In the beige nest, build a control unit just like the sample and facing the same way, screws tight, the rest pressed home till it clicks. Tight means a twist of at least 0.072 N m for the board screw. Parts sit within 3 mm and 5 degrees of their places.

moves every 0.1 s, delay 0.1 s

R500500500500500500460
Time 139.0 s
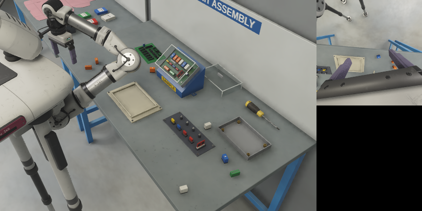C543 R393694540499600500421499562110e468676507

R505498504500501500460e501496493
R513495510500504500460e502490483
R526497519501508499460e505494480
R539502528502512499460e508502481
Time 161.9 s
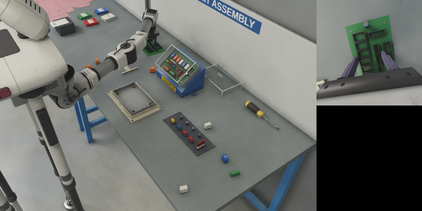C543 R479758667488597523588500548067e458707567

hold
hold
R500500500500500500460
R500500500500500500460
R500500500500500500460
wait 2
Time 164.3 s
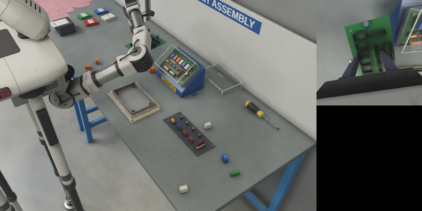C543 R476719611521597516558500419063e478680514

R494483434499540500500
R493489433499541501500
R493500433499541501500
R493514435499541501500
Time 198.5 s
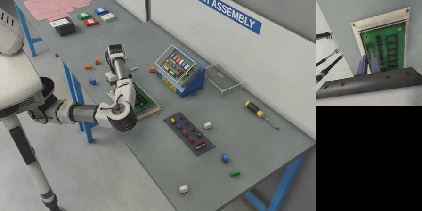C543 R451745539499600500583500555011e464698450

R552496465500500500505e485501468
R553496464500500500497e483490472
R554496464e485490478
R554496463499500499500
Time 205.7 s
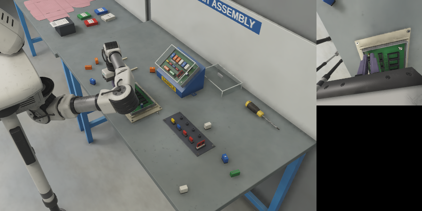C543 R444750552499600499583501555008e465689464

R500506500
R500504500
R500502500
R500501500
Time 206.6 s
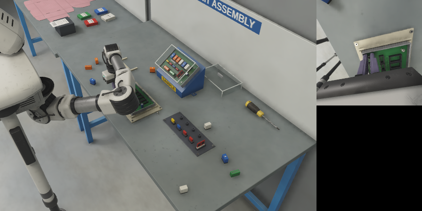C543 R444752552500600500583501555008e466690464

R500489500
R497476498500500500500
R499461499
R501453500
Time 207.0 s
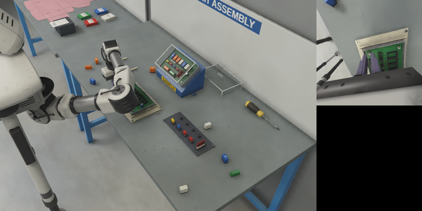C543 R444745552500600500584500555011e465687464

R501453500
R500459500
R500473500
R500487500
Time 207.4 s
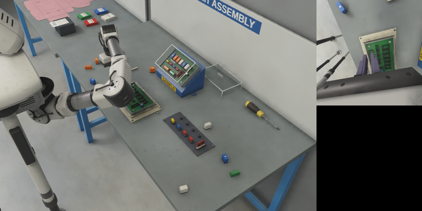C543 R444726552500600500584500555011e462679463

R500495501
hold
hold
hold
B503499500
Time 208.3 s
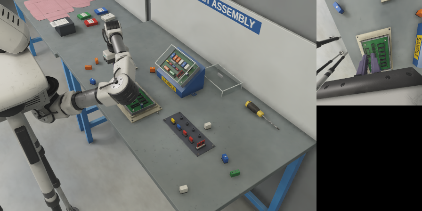C543 R450724553500600500584500555011e466678464

B550475500
B555473501
B557472501
B557472500
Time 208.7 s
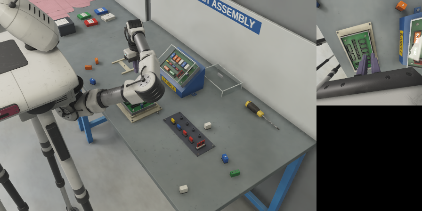C543 R475724556500600500583500555011e489678467

B554473500
B549476500
B541479500
B532484500
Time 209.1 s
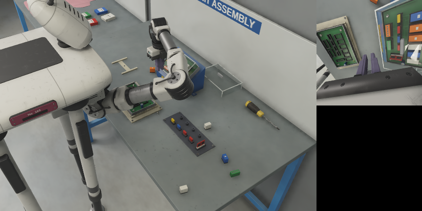C543 R500724560500600500583500555011e515678471

B521490501
B509495500
hold
hold
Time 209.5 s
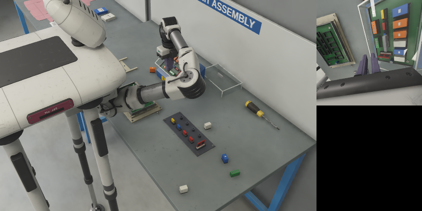C543 R509725561500600500583500555011e526678472

hold
hold
hold
hold
R501488500500500500538
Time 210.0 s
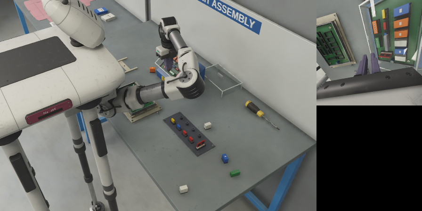C543 R508724560500600500583500555011e526678472

R505475499
R516463494
R529458490
R544466485
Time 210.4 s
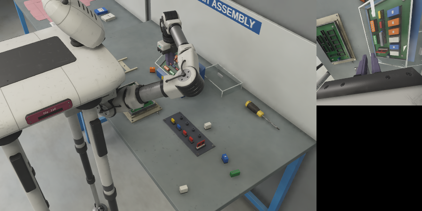C543 R511715559500600500583500555019e524675471

R555480481
R561494479
R562503479
R562510479499501499500
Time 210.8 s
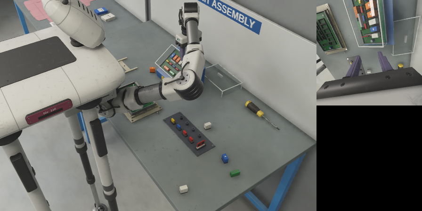C543 R533705552499600501583500555049e524676467

R561514480
R561517480
R561519479
R560521480
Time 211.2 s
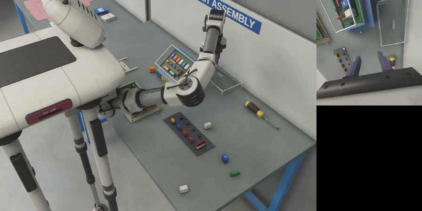C543 R559710543500600500584500554049e526682465

R559523480
R558526481
R557529481
R554534482
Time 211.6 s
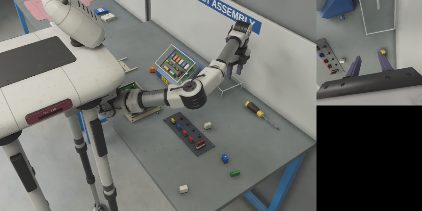C543 R585719535499600500584500554049e529688469

R549539484
R538543489
R526543493
R513531496
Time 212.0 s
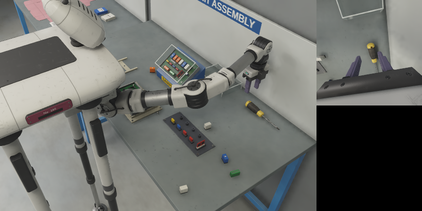C543 R605735528500600500584500554049e532695477

R505518499
R501508500
R500503500500501500500
R500501500
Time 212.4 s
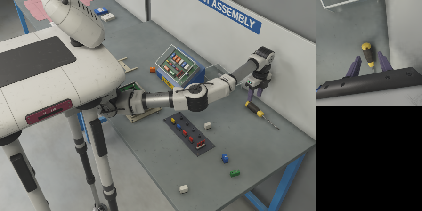C543 R608744527500600500584500554049e533700478

R500500501500500500500
hold
hold
hold
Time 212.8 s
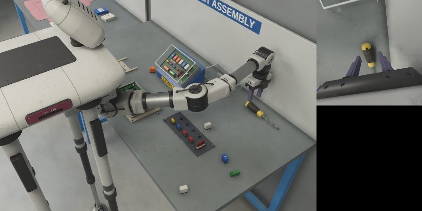C543 R608744527500600500584500554049e533700478

hold
hold
R500500499
R499500499
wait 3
R499507498500499500500
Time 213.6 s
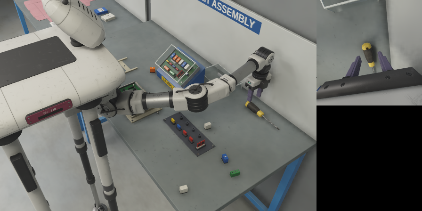C543 R608744527500600500584500554049e533700478

R497513496500498501500
R497516496500498501500
R498516497
R499520498
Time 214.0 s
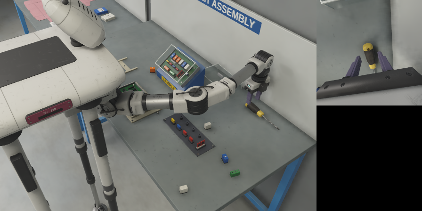C543 R607748526499600500583500556049e533702475

R500522500
R500521500
R500516500
R500509500
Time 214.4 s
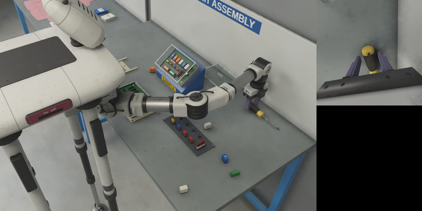C543 R607757525499600500583500556049e533707474

R500504500
hold
hold
R500501500500499500460
R500501500500499500460
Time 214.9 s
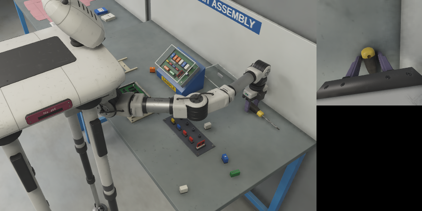C543 R607759525500600500583500556049e533708473

R500501500500500500460
hold
hold
R500501500499500500466
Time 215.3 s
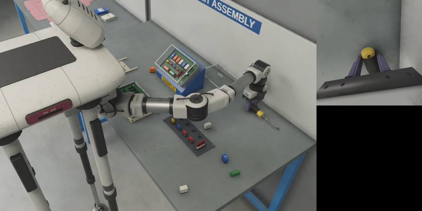C543 R607759525500600500583500556034e533708473

hold
hold
R499498500
R499493500
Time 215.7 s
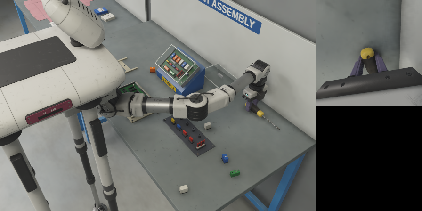C543 R607759525500600500583500556032e533708473

R499481500501500501500
R498468501
R493456504502500501500
R484446509503500502500
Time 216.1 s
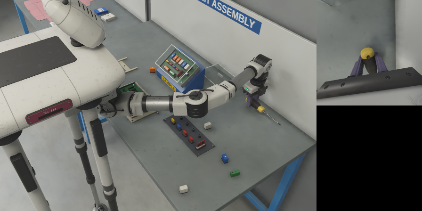C543 R606750526499600501583500556032e533704474

R474443513503500503500
R464448518504500503500
R457456522504500503500e491476487
R451463524504500503500e490475486
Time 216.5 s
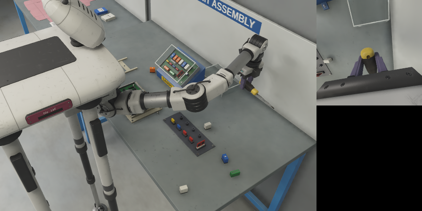C543 R594727532496600507583500556032e531694471

R446470526504500503500e491481486
R443476528504500503500
R442481529504500504500
R441485530504500504500
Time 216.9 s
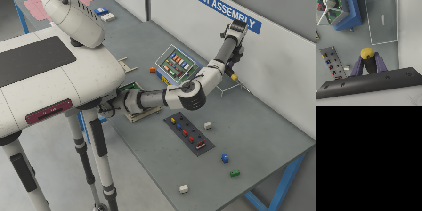C543 R570714543492599512583500556032e527685465

R440489530504500503500
R439492530504500503500
R439495530504500503500
R439497531505500503500e503503507
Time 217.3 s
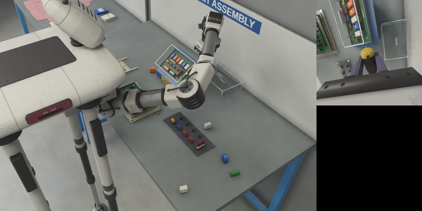C543 R545710556488598518583500556032e526683464

R439498531505500504500
R438499530504500504500
R438500530504500503500
R438501531505500503500
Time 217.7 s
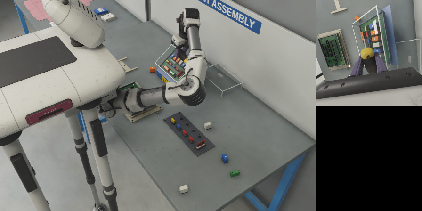C543 R518709568484596523583500556032e527682468

R439501531505500503500
R439501531504500503500e504496530
R438501530504500503500e505500536
R438502530505500503500e506507543
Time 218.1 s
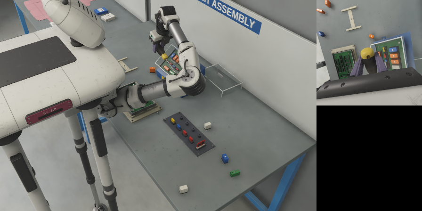C543 R492709581481594529583500556032e528679478

R439504531505500503500e502503544
R439506531504500504500e499501547
R440509530504500503500e497505550
R441513529505500503500e493502549
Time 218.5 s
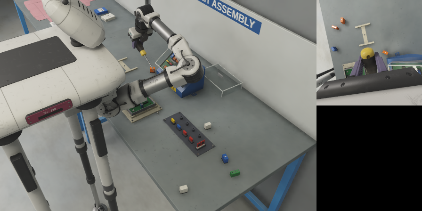C543 R466711594476591534583501555032e528680497

R443521528505500503500
R446528527505500503500e488505546
R454536522504500503500e492521544
R467543516504500503500e496525532
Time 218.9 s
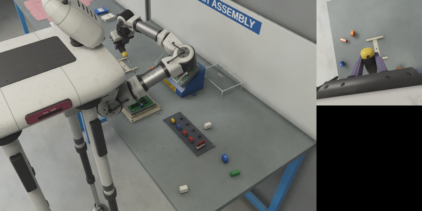C543 R442722605473588540583500555032e524681518

R481539509
R491526504502499501500
R497514501
hold
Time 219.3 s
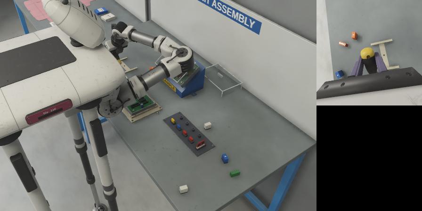C543 R434736609471586543583500556032e523689527

hold
hold
R502504497500500500507
R504507494
R505506493
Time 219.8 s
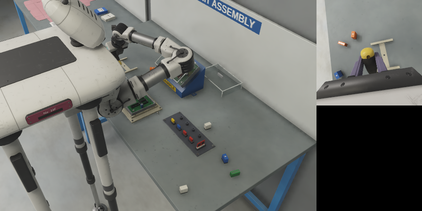C543 R435737608471586543583500556032e523690527

R505502492499500500500
R508493490496501498500
R511484484491501495500
R514479479489500492507
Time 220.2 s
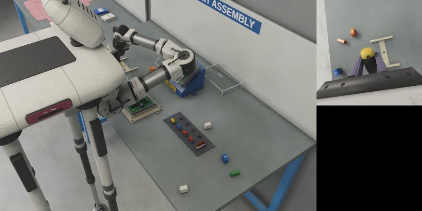C543 R437736605472586542583501555033e524689524

R516477476488499491500
R517478473487500492507e498492498
R519480472487501492500e500499499
R520485471487500492500
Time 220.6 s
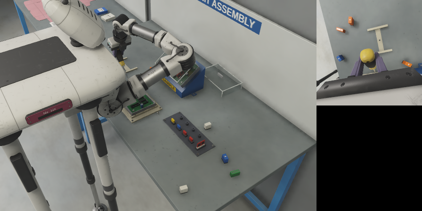C543 R443727595482595527583500555032e523682521

R521488469487500491500
R522492467487500491500
R522496468487500491500
R517500475490500493500
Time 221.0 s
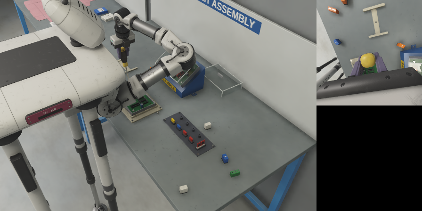C543 R452721582493599510583500555032e523678517

R511502484493500495500
R505502493
hold
hold
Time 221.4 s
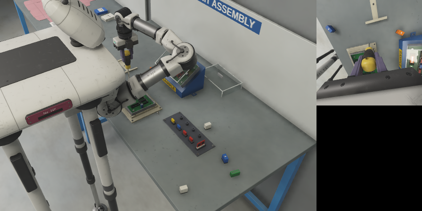C543 R457721575499600500583500555032e523676513

R500499501499500499490
R500496502
R499488501
R499480501
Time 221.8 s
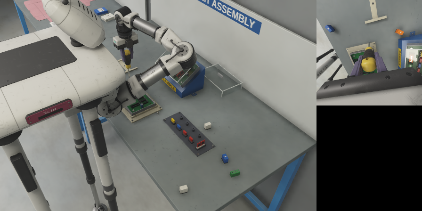C543 R457719575500600499583500555032e523675514

R500474501
R500472501
R500479500
R499489500
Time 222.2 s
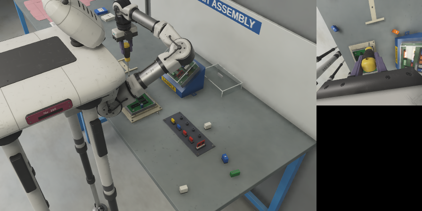C543 R457708575500600499583500555031e520671514

R500496500
hold
hold
B499500500
B493498500
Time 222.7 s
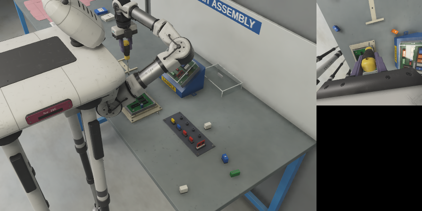C543 R457707575500600499583500555031e520670514

B481495500
B468491500
B456487500
B448484499
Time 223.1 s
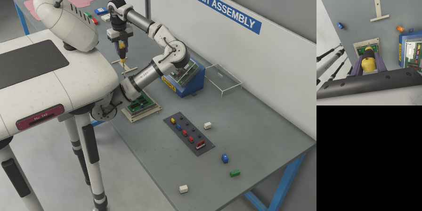C543 R451707568500600499583501555031e515670508

B442483499
B440483500
B441483500
B445484500
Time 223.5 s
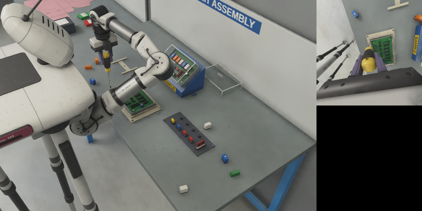C543 R434707547500600499583500555031e499670489

B453486499
B463489499
B475492500
B488496500
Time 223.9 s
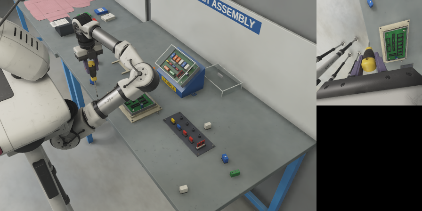C543 R421707532500600500583500555031e485670472

hold
hold
hold
hold
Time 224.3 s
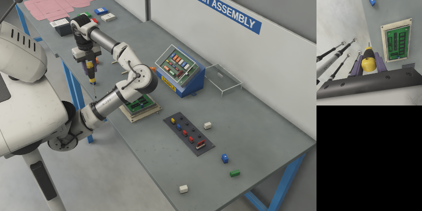C543 R421707531500600499584500555031e483670469

hold
hold
R506497498500491500500
R513494496500481500500
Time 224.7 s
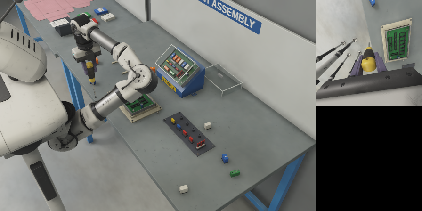C543 R421707531500600499583500556031e483670469

R522494494500469501500
R529496492500459501500e515525490
R534497491500454501500e512514478
R535498490500452500500e507500468
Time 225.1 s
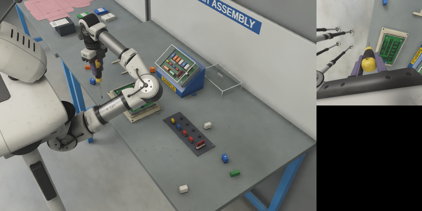C543 R431705528499600500545500589031e488679467

R534498490500451500500e504496466
R534498490499451501500e503497469
R535498490499451501500e502499471
R535499490499451501500e501499473
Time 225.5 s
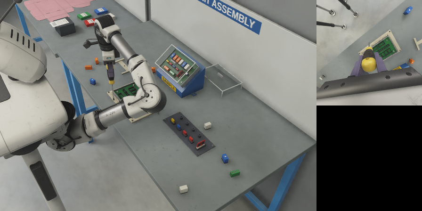C543 R446704524498600499474500597031e491679453

R535501490499451500500e500499475
R533504490499452500500e499497476
R528508491499457500500e499499479
R522510493500465500500e500502485
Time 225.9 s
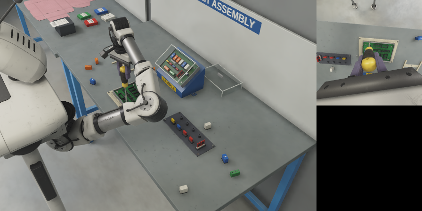C543 R461705519498600497417500556031e491678442

R513510496500478500500e502506492
R506508498500490500500
hold
R500501500
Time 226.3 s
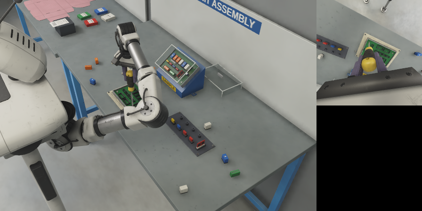C543 R466709518499600497405500532031e492681438

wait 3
R500500500
hold
R501500501
hold
hold
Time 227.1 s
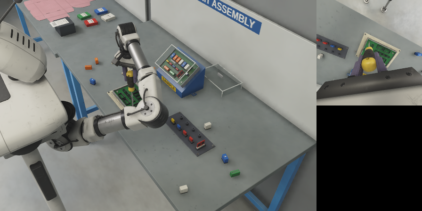C543 R466709518499600497405500532031e492681438

R500500500
hold
R500501500
R500505501500503500500
R500510501500505500500
R500510499502505500500
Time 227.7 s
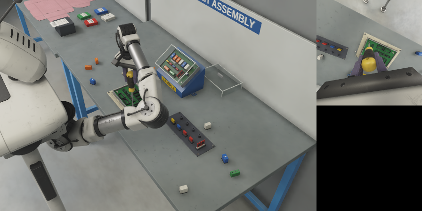C543 R466711519499600497406500534031e492681438

R499508496503507499500
R499505496502522499500
R499503498500540499500e490479488
R500504499499553500500
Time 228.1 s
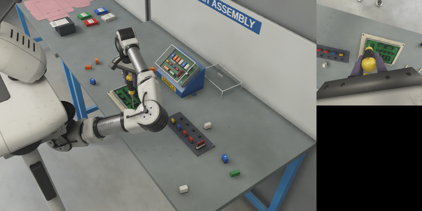C543 R466713517500600501417500556031e492681434

R500505499499559500500e491483493
R500504498500560500500e496494497
R500504498500560501500e498497498
R500504499500561501500e500500499
